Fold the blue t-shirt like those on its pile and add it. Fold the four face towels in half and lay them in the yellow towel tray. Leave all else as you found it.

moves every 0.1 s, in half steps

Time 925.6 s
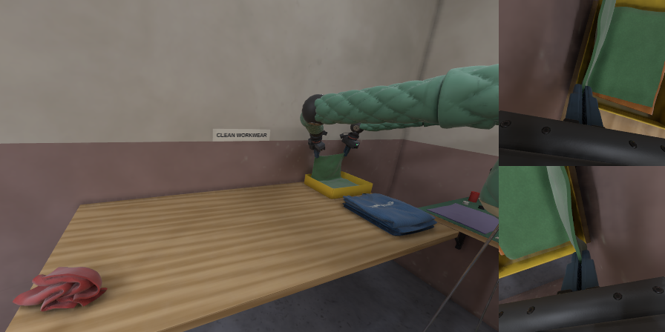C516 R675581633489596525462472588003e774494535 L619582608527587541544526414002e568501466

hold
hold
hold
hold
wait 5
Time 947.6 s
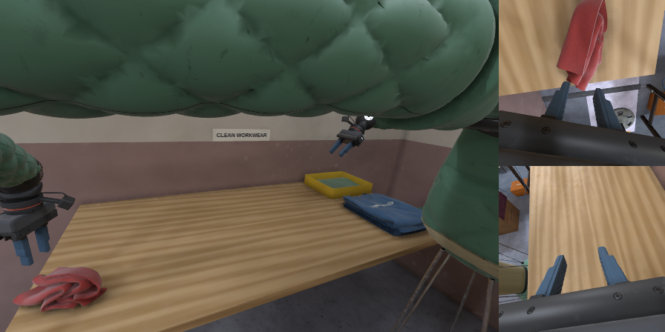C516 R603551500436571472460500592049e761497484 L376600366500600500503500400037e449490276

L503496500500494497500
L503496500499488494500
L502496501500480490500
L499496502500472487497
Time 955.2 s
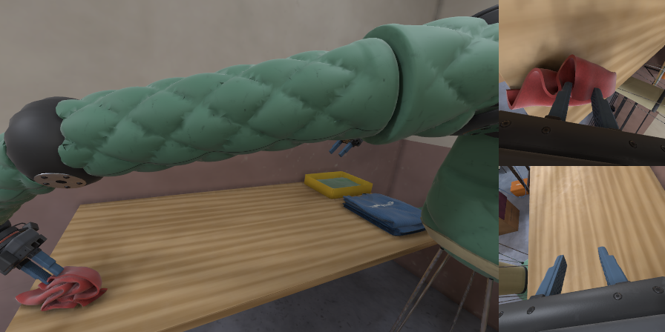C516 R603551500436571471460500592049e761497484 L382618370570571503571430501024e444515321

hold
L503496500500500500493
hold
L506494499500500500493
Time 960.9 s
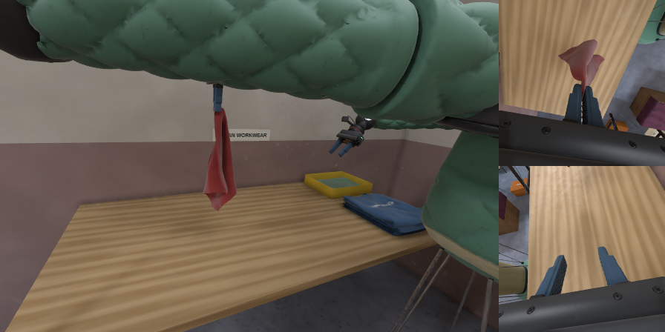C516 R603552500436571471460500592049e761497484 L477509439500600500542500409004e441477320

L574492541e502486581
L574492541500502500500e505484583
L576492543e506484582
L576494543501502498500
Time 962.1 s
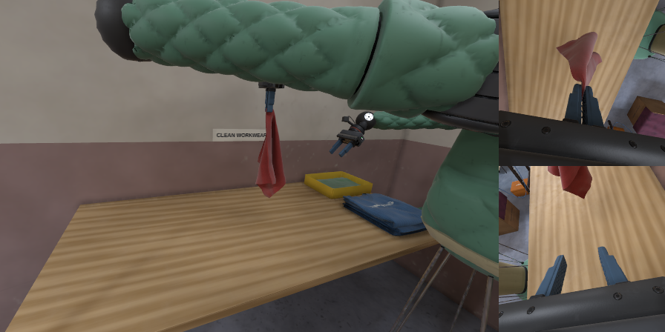C516 R604552500435571471460500592049e761497484 L520508464500600499540499408004e448469361

hold
hold
hold
hold
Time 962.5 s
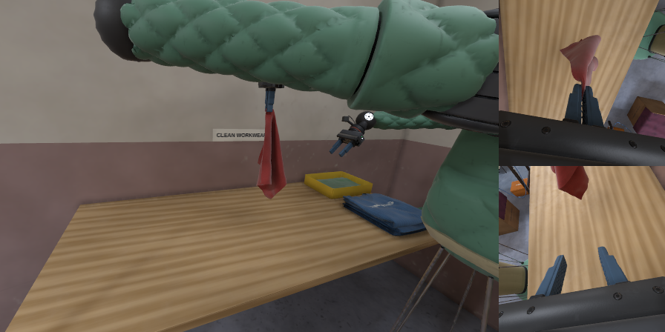C516 R603551500435571472460500592049e761497484 L519508464500600499540499408004e448470361

L500498497
L497500498
hold
hold
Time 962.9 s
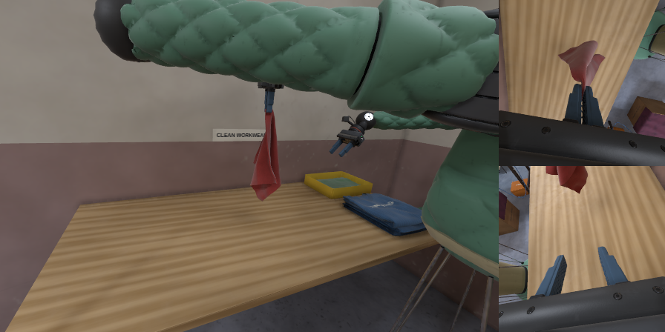C516 R604552500435571471460500592049e761497484 L519508464500600499540499408004e448470361

hold
hold
hold
hold
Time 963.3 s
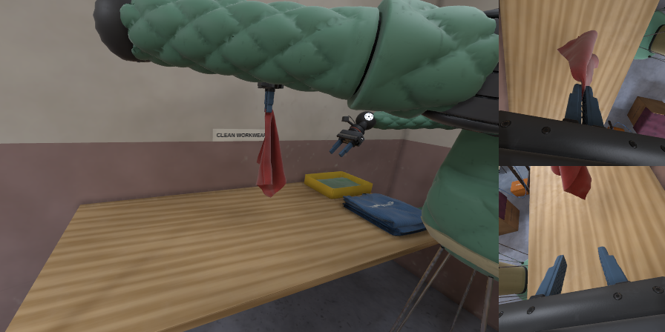C516 R603552500435571471460500592049e761497484 L519508464500600499540499408004e448470361

hold
hold
hold
hold
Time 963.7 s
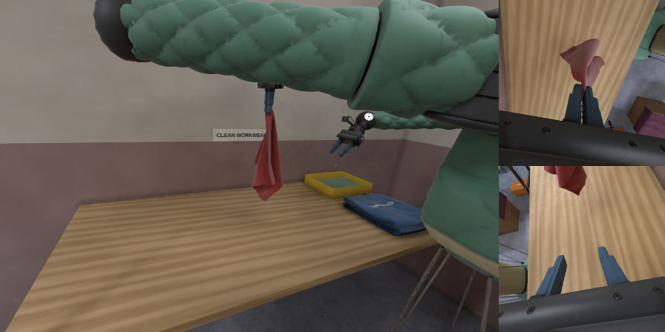C516 R603552500435571471460500592049e761497484 L519508464500600499540499408004e448470361

hold
hold
hold
hold
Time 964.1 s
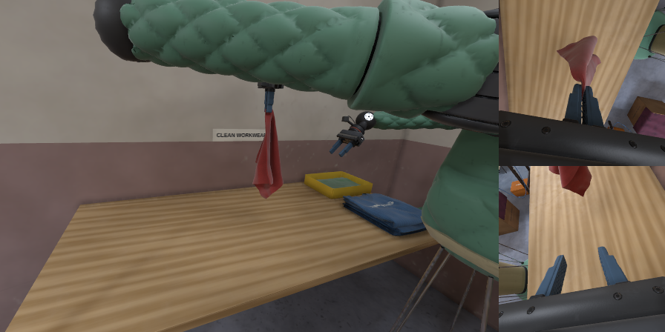C516 R603552500435571471460500592049e761497484 L519508464500600499540499408004e448470361

hold
hold
hold
hold
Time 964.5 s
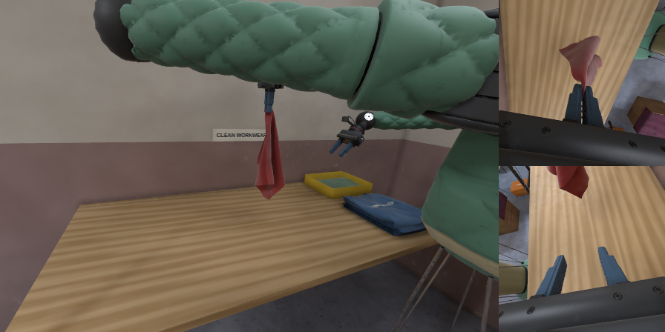C516 R603552500435571471460500592049e761497484 L519508464500600499540499408004e448470361

hold
hold
hold
hold
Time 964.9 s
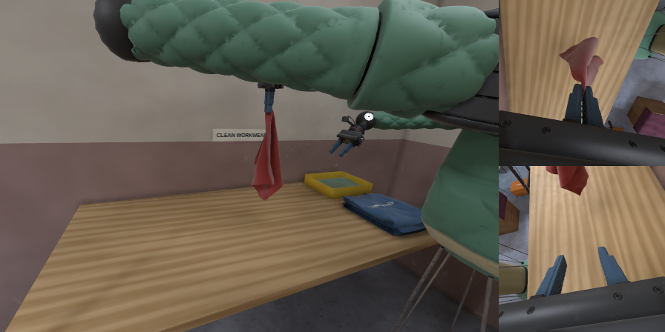C516 R603552500435571471460500592049e761497484 L519508464500600499540499408004e448470361

hold
hold
hold
hold
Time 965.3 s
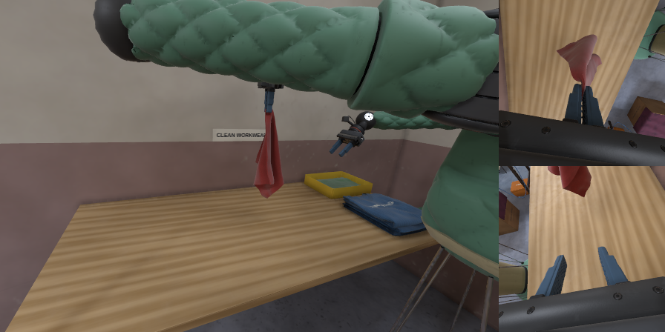C516 R603552500435571471460500592049e761497484 L519508464500600499540499408004e448470361

B500497500
B500490500
L504496498502502501500 B501482500
B501473500
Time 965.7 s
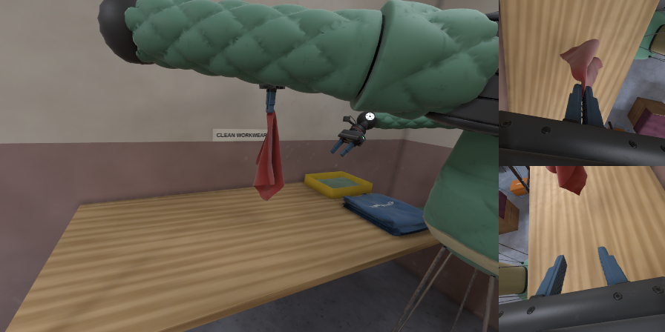C516 R606551501436571472460500592049e765497486 L521509465500600500540500408004e451470363

B501465500
B501459501
L504496498500500500500 B502452500
B502449500
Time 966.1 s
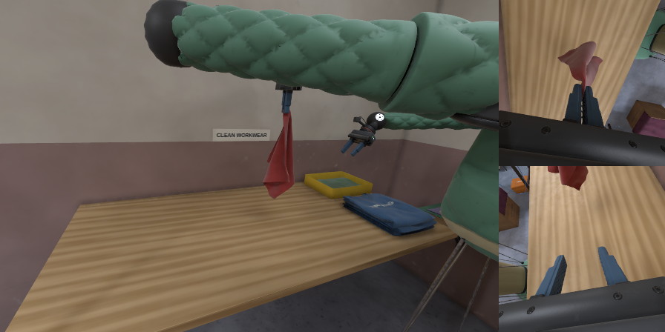C516 R623552510435571471460500592049e781497493 L539508473500600500540500408004e468470371

B502446500
B502444500
B501446500
B501448500
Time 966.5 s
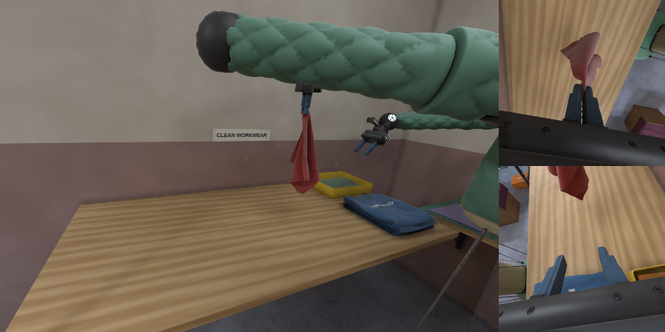C516 R645552520435571471460500592049e802497504 L560508484500600500540500408004e489470380

B502451500
B502456500
B501463500
B501470500
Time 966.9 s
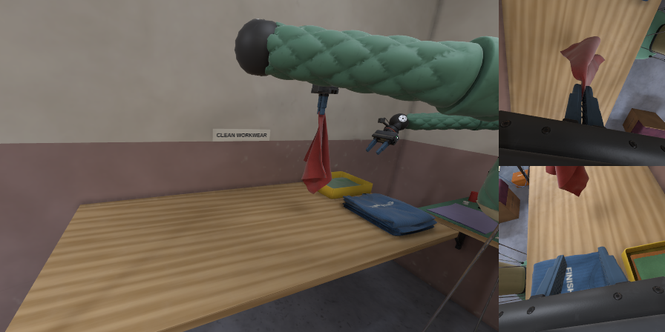C516 R663552529435571471460500592049e819497512 L578508492499600500540500408004e506470388

B501478500
L497498495 B500487499
hold
hold
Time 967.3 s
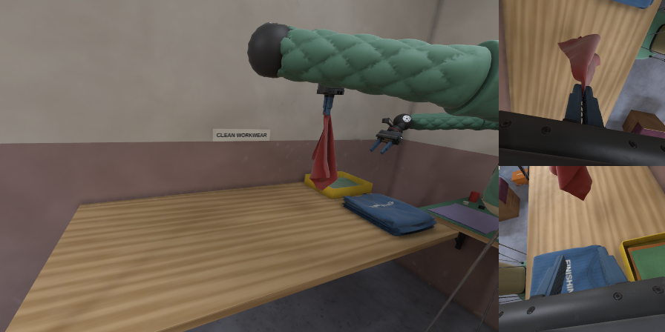C516 R669552531435571471460500592049e825497515 L584508495499600500540500408004e512470391

hold
hold
hold
hold
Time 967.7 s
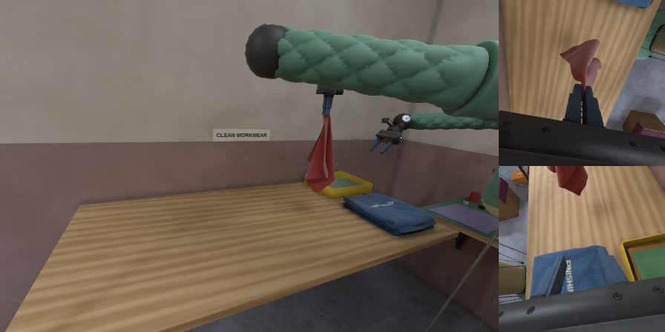C516 R668552531436571471460500592049e826497515 L583509495500600500540500408004e512470392

hold
hold
hold
hold
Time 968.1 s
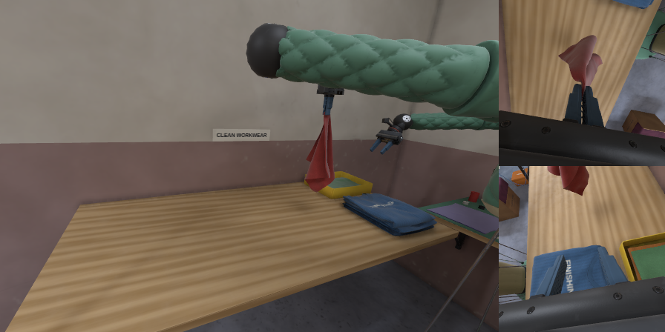C516 R668552531435571471460500592049e826497515 L584508495500600500540500408004e512470392

hold
hold
hold
hold
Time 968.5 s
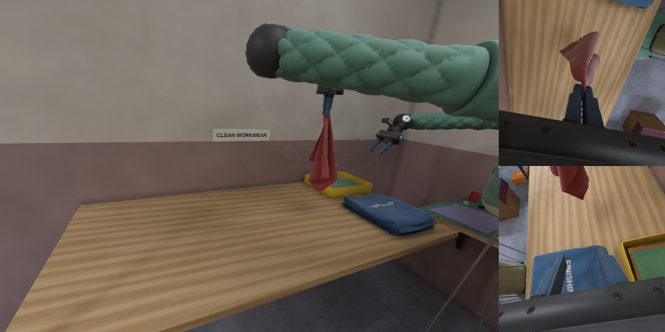C516 R668552531436571471460500592049e826497515 L584509495500600500540500408004e512470391

hold
hold
hold
R494496495 L502498497500506500500
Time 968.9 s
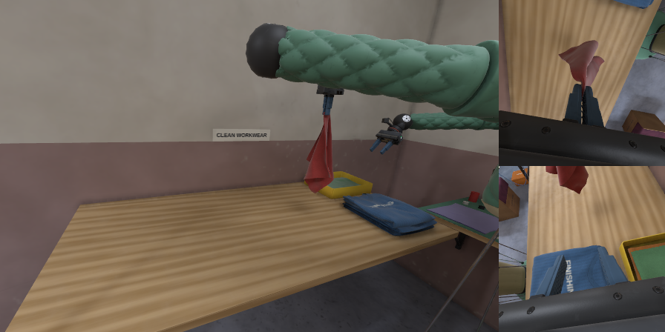C516 R668552531435571471460500592049e826497515 L584508495500600500540500408004e512470392

R488496493499498502500 L502498497500512500500
R480498489499496502500 L505498497500518500500
R476498486499494502497 L505496497500524500500
R471496485499494502500 L505496497500526500500
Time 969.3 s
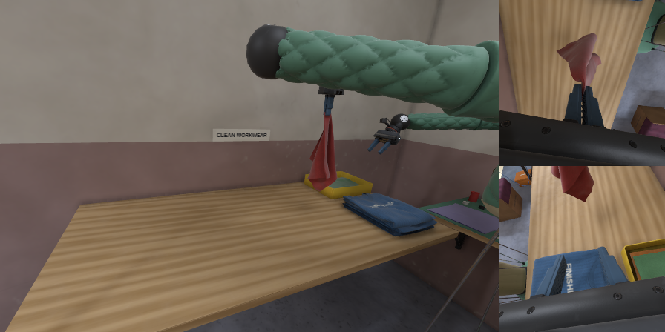C516 R664551529436570469457501590048e822498517 L585508495500600499528500404004e512470392

R471496485498496503497 L505498497500526500500
R474496484498496503500 L507498495500526500500
R476496486500496503500 L508496496501526498500
R473496486500494503500e465506518 L508496496501526498500
